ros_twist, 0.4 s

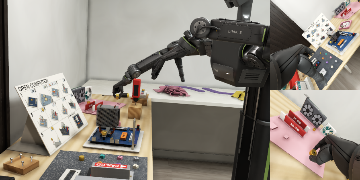R 523 -567 76, 0 0 -100, 84 -54 0, 8, tips 13 26 104, 12 55 105, 6 37 53, -9 35 47, -18 35 43. L 494 294 351, 0 0 -100, -87 50 0, 81, tips 13 10 103, 18 -89 104, 3 -90 105, -11 -90 102, -24 -88 86. Base. Camera 845 1289 513, -22 -95 -20, -97 21 6

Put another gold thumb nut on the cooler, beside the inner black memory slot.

right_twist: {linear: {x: -0.001, y: 0.001, z: 0.186}, angular: {x: 0.00, y: 0.00, z: 0.00}}
right_gripper: {position: 0.000}
right_thumb: {thumb_x: 0.000, thumb_y: 0.000, thumb_z: 0.000}
right_index: {index_x: 0.000, index_y: 0.000, index_z: 0.000}
right_middle: {middle_x: 0.000, middle_y: 0.000, middle_z: 0.000}
right_ring: {ring_x: 0.000, ring_y: 0.000, ring_z: 0.000}
right_little: {little_x: 0.000, little_y: 0.000, little_z: 0.000}
left_twist: {linear: {x: 0.000, y: 0.000, z: 0.000}, angular: {x: 0.00, y: 0.00, z: 0.00}}
left_gripper: {position: 0.081}
left_thumb: {thumb_x: 0.000, thumb_y: 0.000, thumb_z: 0.000}
left_index: {index_x: 0.000, index_y: 0.000, index_z: 0.000}
left_middle: {middle_x: 0.000, middle_y: 0.000, middle_z: 0.000}
left_ring: {ring_x: 0.000, ring_y: 0.000, ring_z: 0.000}
left_little: {little_x: 0.000, little_y: 0.000, little_z: 0.000}
cmd_vel: {linear: {x: 0.000, y: 0.000}, angular: {z: 0.000}}
